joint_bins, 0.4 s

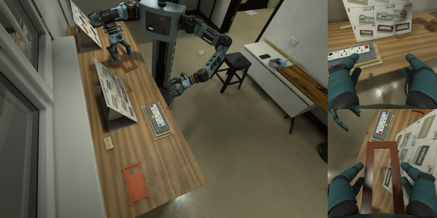R joints 81 40 -58 100 89 -87 89, 518 -81 301, 24 44 -86, 86 -51 -2, 79, tips 19 -48 131, 19 48 131, -19 50 131, -19 -50 131. L joints 58 78 -72 97 139 -46 14, 515 261 152, 36 -76 -54, -91 -42 0, 99, tips 19 58 131, 19 -58 131, -19 -58 131, -19 58 131. Torso joints 638. Base. Camera 1238 388 933, -57 -12 -81, -33 94 9

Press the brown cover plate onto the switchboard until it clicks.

128 128 128 128 128 128 128 180 128 128 128 128 128 128 128 128 128 128 128 128 128 128 128 128 128 128 128 227 128 128 128 128 128 128 128 128 128 128 128 128 128 135 133 129
